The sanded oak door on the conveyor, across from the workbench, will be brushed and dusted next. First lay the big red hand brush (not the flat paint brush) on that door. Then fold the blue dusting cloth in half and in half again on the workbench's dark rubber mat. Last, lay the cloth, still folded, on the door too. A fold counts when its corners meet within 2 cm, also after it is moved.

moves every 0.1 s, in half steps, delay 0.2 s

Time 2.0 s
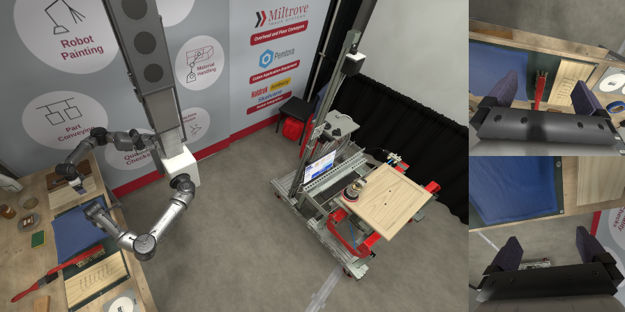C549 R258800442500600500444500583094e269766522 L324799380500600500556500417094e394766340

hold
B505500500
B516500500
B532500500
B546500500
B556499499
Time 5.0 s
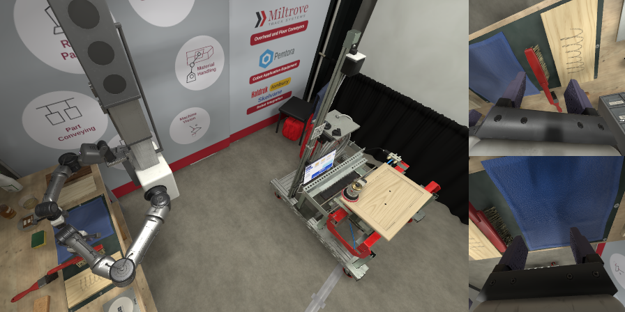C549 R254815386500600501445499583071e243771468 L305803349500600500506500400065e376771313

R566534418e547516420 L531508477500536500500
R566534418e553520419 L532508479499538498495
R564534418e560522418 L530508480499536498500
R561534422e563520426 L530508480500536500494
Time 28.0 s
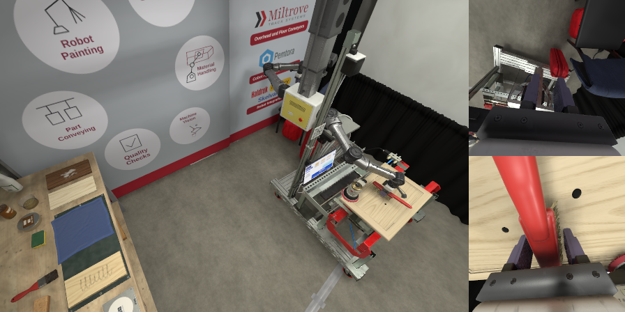C549 R779855473500600500420500441059e709796514 L660809772500600500573500569027e580778779

R500476500
R500450500
R500420500
R502402505500500500496
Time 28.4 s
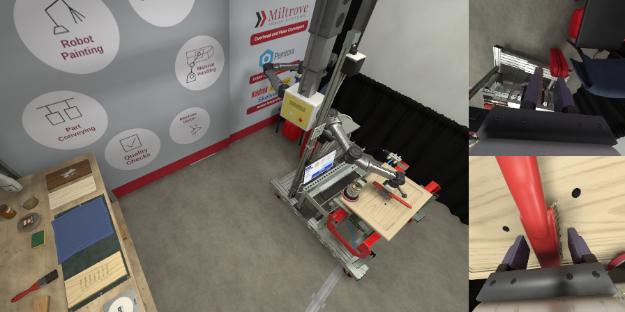C549 R779853473500600500420500441068e709795514 L660809772500600500573500569027e580778779

R509408525500492500500
R516428550500482500490
R523454575500472500500
R529476592501464502484
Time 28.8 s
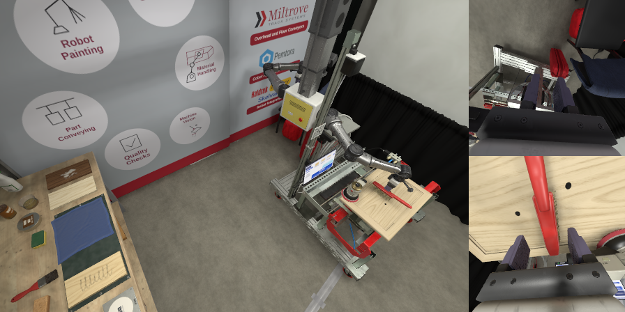C549 R779837474500600500420500440068e707787512 L660809772500600500573500569027e580778779

R532488600501462502500
R535490601500462500492
R533490602502462499500
R533490602502462499494e524502505
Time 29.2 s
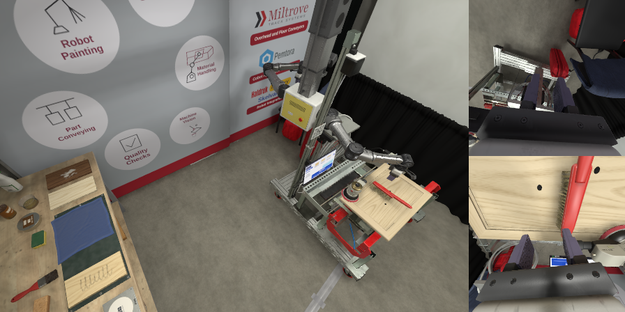C549 R784828490500600500435500424052e706784512 L660809772500600500573500569027e580778779

R532490600500462500500e529504507
R533490602500462500494e539500509
R531490602501462502500e540498511
R528490601503462501496e545500513
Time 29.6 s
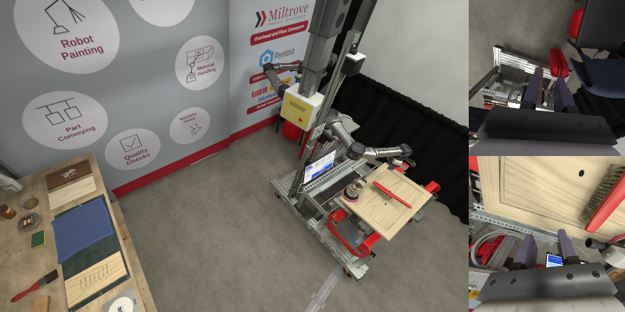C549 R792825514500600499461499408039e710784513 L660809772500600500573500569027e580778779

R524490601502462499500e543496513
R519490601500462500500e544498515
R516490603500462500500
R512490604500462500500
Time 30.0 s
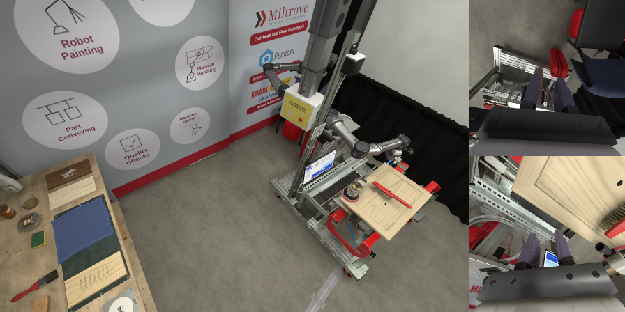C549 R798823536500600500489500401029e719783515 L661809772500600500573500569027e580778779

R508490604500462500500
R505490603503462501500
R502490602503462501500
R500490603500462500500
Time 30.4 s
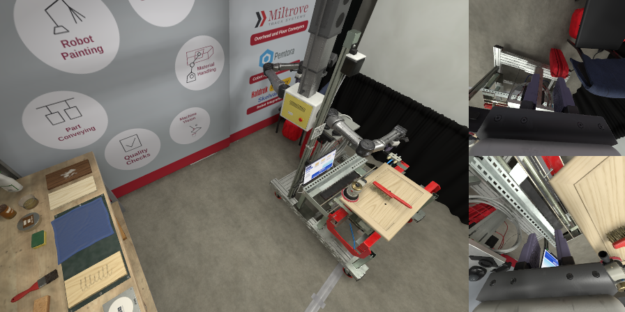C549 R800821558500600499517499401029e729782519 L660809772500600500573500569027e580778779

R500490603500464500500
R501490605500464500500
R501490605500462500500
R499490604500462500500
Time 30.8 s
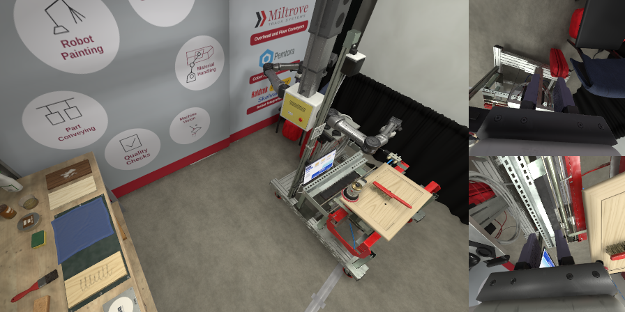C549 R800819580500600500543500410029e740781526 L660809772500600500573500569027e580778779

R496490603503462501500
R493490602503462501500
R489490597500462500500
R486490594500462500500
